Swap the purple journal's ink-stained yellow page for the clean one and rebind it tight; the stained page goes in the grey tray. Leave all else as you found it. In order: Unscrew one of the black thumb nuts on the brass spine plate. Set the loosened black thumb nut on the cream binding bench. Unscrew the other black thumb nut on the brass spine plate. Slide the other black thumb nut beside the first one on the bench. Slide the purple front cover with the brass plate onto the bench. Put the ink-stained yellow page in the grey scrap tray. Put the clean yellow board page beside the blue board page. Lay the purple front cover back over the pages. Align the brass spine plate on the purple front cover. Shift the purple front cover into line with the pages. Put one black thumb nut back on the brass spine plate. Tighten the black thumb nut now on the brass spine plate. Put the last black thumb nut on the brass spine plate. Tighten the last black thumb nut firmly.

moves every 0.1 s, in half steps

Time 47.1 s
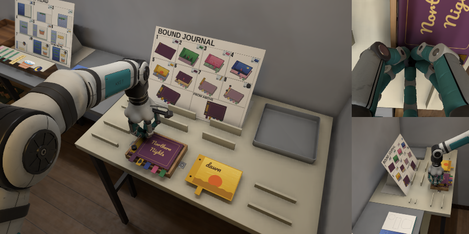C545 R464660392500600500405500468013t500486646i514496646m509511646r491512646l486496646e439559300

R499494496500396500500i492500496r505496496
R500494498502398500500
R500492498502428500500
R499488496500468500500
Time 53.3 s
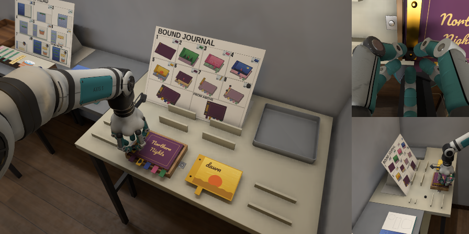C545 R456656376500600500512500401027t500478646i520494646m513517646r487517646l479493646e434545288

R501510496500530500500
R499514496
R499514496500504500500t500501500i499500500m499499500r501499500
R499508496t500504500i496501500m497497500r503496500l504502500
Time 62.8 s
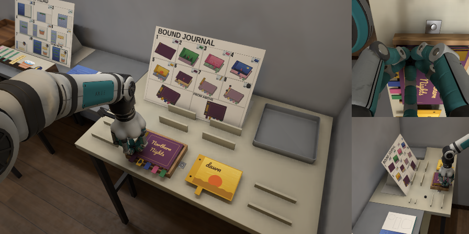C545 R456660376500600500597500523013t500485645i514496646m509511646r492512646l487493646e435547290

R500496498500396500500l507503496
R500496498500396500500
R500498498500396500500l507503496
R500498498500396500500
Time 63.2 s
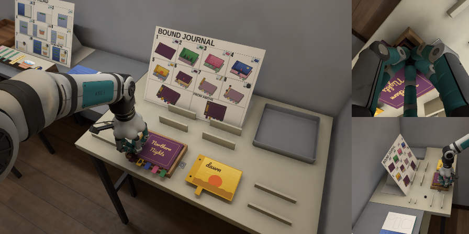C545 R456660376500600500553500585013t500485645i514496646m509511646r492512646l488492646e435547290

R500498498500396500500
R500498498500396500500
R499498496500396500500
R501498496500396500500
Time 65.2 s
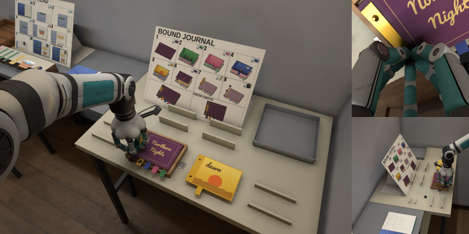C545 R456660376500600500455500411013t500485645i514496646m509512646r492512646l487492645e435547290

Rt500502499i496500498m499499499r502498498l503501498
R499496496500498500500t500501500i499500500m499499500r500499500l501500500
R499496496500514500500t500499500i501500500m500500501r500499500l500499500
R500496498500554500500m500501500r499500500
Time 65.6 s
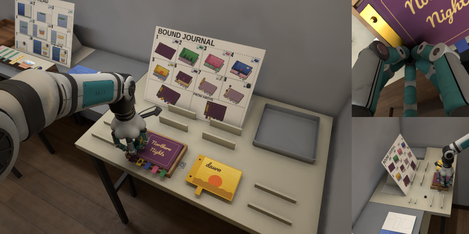C545 R456660376500600499447500415015t500484646i515495646m509512646r491513646l486491646e435547290

R500498498502588500500t500499500i501500500r500501500l499500500
R500498498502602500500t500499500i501500500m500501499r499501500l499500500
R500496498500604500500t500496500i504499500m502503500r497503500l496499500
R500498498500604500500
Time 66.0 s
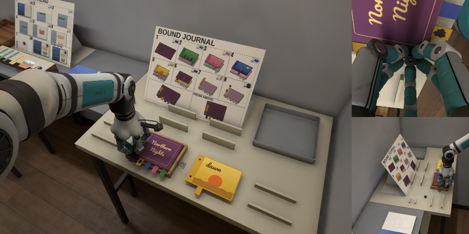C545 R456660376500600500403500475020t500481646i517495646m510515646r489515646l484491646e435547289

R499498496500604500500i504499500r498503500
R499498496500604500500i503499500m502502500r499502500l497501500
R500498498500604500500t500499501r499502500l497502501
R500498498500604500500l497502501
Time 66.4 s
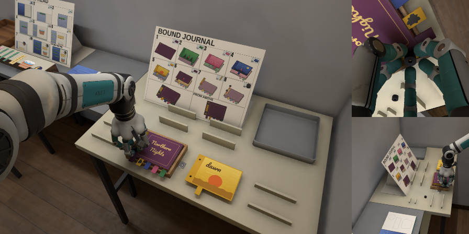C545 R456660376500600500413500550026t500479646i520494646m512517646r488517646l481492646e435547290

R500498498500604500500t500499501m501501501
R500496498500604500500t500499500
R500498498500604500500l499501500
R499498496500604500500
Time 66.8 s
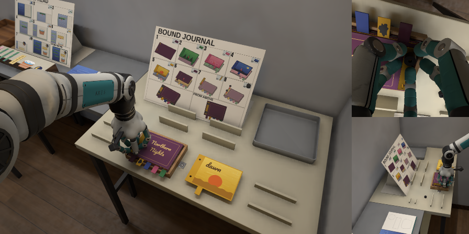C545 R456660376500600500474500597028t500478646i521494646m513518647r487518646l479493646e435547290

R499498496500604500500
R502496498500604500500
R502498498500604500500
R500498498502604500500
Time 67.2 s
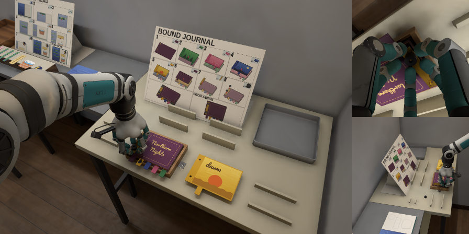C545 R456660376500600500549500587028t500478646i521494646m514518647r487518646l479493646e435547290

R500498498502604500500
R499496496500604500500
R499498496500604500500
R500498498500604500500
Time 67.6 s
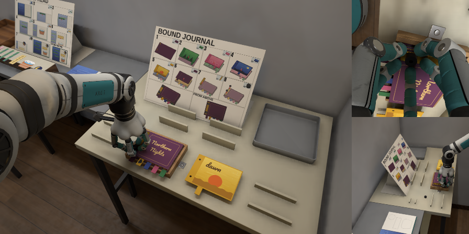C545 R456660376500600500596500527028t500478646i521494646m513518647r487518646l479493646e435546289

R500498498500604500500
R500498498500604500500
R500498498500604500500
R500498498500604500500t500501500i499500500m498498499r501499500l501500500
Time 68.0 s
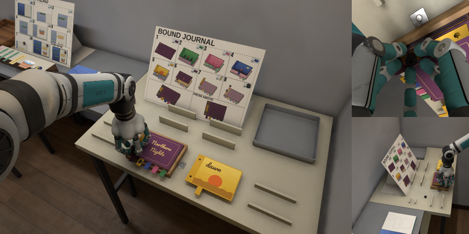C545 R456660376500600500587500451028t500478646i521494646m513518647r487518646l479493646e435547290

R499498496500604500500t500505500i496501500m496495499r503496500l505501500
R499496496500602500500t500508500i492502500r505493500l508502500
R500496498500602498500t500505500i496501500m497496500r503496500l504501500
R500498498500604498500t500505500i495501500m497497500r503496500l505502500
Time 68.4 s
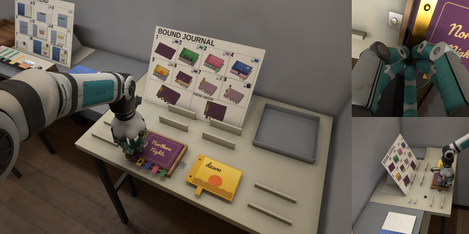C545 R456660376500600499528499404016t500484647i516494647m510513647r491513647l485495647e435547290

R499500496502586500500t500500499i500500499m497497500r502497500l504501500
R499500496502546500500t500503498i495502497m497497497r503496497l504502497
R500500498500494500500t500506496i491504494m494493494r505493494l508503494
R502500498500440500500t500505498i494503497m497496496r503496497l505502496
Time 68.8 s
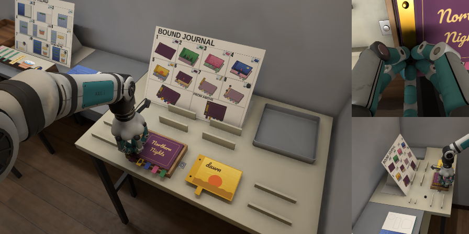C545 R456660376500600500510500401013t500486646i515496646m509513646r492511646l487495646e435547290

R502498498500408500500r502496498l504502498
R500496498500398500500m497495497r503496497
R500498498500396500500t500505498i493501497m497493497r505495497l506503497
R500498498500396500500t500506497i492501496m496492496r506494496l508504496
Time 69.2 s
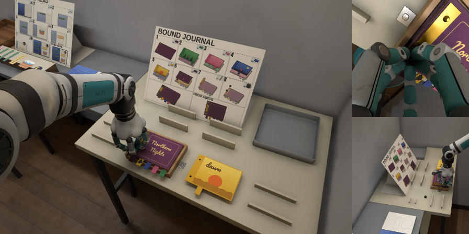C545 R456660376500600500576500435013t500486646i514496646m509513646r491511646l486495646e435547290

R500498498500396500500i492500496
R500498498500396500500
R500498498500396500500t500505497
R500498498500396500500
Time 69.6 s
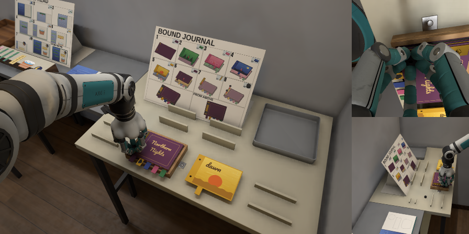C545 R456660376500600500600500507013t500486646i514496646m509513646r492511646l487495646e435547290

R500498498500396502500
R500498498500396502500
R500498498500396500500
R499498496500396500500
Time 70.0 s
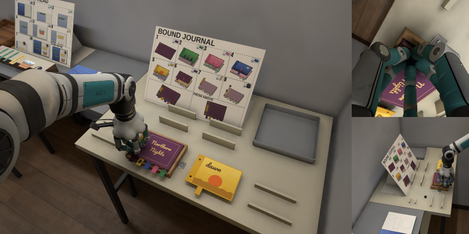C545 R456660376500600500566500575013t500486646i514496646m509512646r492511646l487495646e435547290

R499498496500396500500
R500498498500396500500
R500498498500396500500
R499498496500396500500
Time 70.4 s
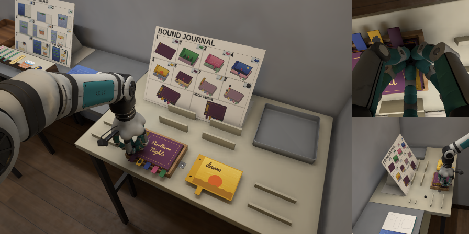C545 R456660376500600500494500600013t500486646i514495646m509512646r492511646l487495646e435547290

R499498496500396500500
R500498498500396500500
R500498498500396500500
R499498496500396500500l506504496
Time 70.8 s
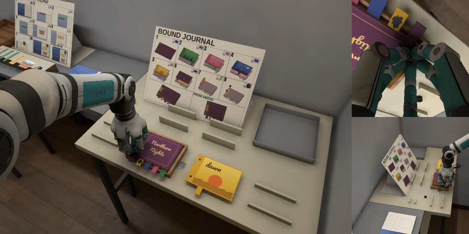C545 R456660376500600500425500567013t500486646i514495646m509512646r492511646l487495646e435547290

R499498496500396500500m497492495
R499498496500396500500
R499498496500396500500
R499498496500396500500
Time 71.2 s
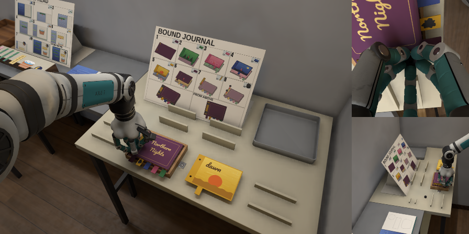C545 R456660376500600500400500495013t500486646i514495646m509512646r492511646l486496646e435547290

R499498496500396500500
R501498496500396500500
R502498498500396500500
R502498498500396500500
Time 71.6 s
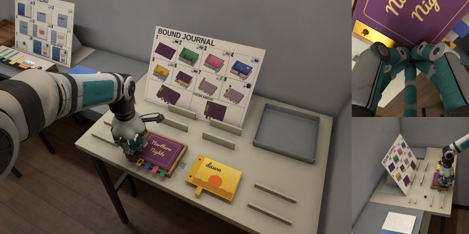C545 R456660376500600500433500426013t500486646i514495646m510512646r492511646l487496646e435547290

R500498498500418500500
R502498498500460500500
Ri494500498m496494497r505495497l505502497
Ri493500497m496493496r505495496l506503496
Rr506494495l507503496
Rt500503499i496500498m498496498r503497498l504501498
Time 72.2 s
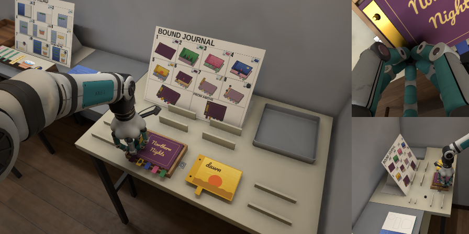C545 R456660376500600499455500411013t500486646i514495646m509512646r492512646l486496646e435547290

R499496496502498500500t500501500i500501500m500499500r500500501l500500501
R499496496502522500500t500499500i501500500m501500500l499500500
R500498498500564500500m501501500r500501500
R502498498500594500500t500499499i501500499r499501499l499500499
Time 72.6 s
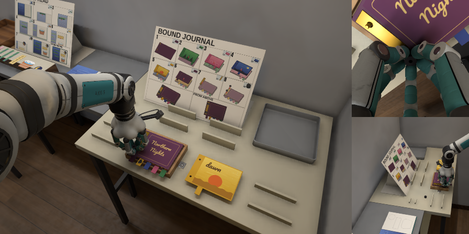C545 R456660376500600500430500428016t500484646i515495646m511513646r492513647l485496646e435547289

R500498498500604500500i501500500m501501500
R500498498500604500500t500496500i505498500m502504500r496503499l496498500
R500498498500604500500m502503500l496498500
R499496496500604500500i503499500m501502500
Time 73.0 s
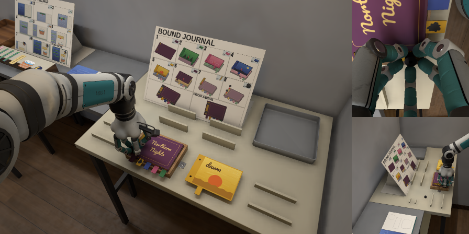C545 R456660376500600500400500498023t500481646i519493646m512516646r489516646l482494646e435547290

R499496496500604500500t500498500m501501500
R500498498500604500500t500498500i501500500m500501500l498499500
R500498498500604500500r499501501l499500501
R500498498500604500500l499500501
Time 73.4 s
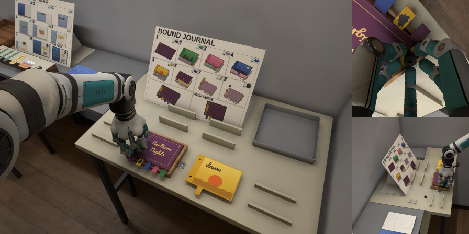C545 R456660376500600500428500569026t500479646i520493646m512517646r488517646l480493646e435547290

R500498498500604500500m500501501
R500498498500604500500
R500498498500604500500
R499498496500604500500
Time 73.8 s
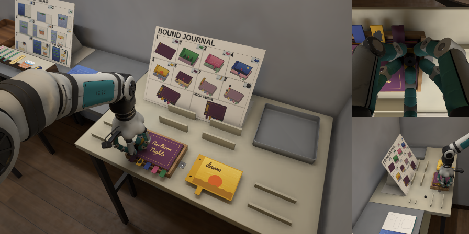C545 R456660376500600500497500600027t500478646i520493646m513518647r487518647l479493647e435547290

R499498496500604500500
R500498498500604498500
R500498498500602498500
R500496498502602500500
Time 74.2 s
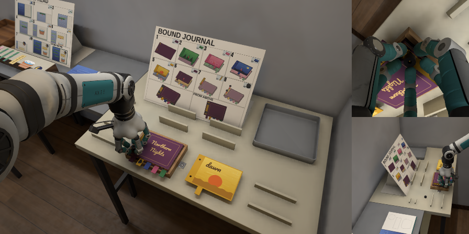C545 R455660376500600499568500574028t500478646i520493646m515516647r487518647l479493647e434547290

R501498496502604500500
R503498495500606500500m496501499
R503498495500604500500m493503499
R505498495500604500500m491505499
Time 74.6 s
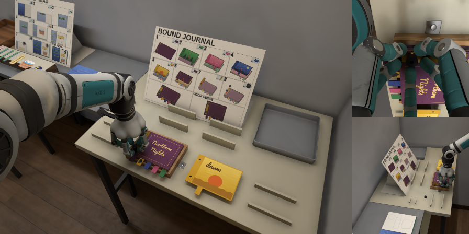C545 R456660376500600500600500505027t500478646i521493646m513517647r487518647l479493647e435547290

R502498498500604500500
R500498498500604500500m501500500
R498498498500604500500t500501501i499501501m500498501r502498500l503501500
R497496496500604500500t500505501i495502501m497495501r503496500l505501500
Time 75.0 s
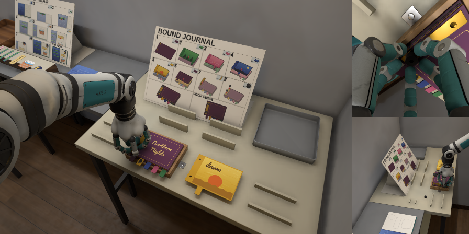C545 R456660376500600500574500433026t500479647i520494647m512517647r488517647l480494647e435547290

R499498496500604498500t500506500i492503500m497496500r503495500l505502500
R500498498500604498500t500506500i494502500m496495500r503495500l506502500
R500500498502604500500t500506499i499500499m497495499r503495499l506502499
R499500496502578500500t500503498i495502497m497496497r503496497l504501497
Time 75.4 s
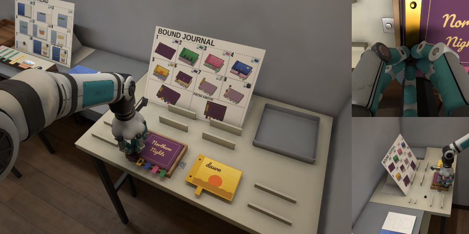C545 R456660376500600500508500400015t500485647i515494647m510513648r491512647l486496647e435547290

R499500496500536500500t500505497i491504495m494492494r505494495l507502495
R500500498500482500500t500505496i491504495
R500498498500432500500t500503498i495503497m496496497r502497498l503501498
R499498496500404500500m497495497
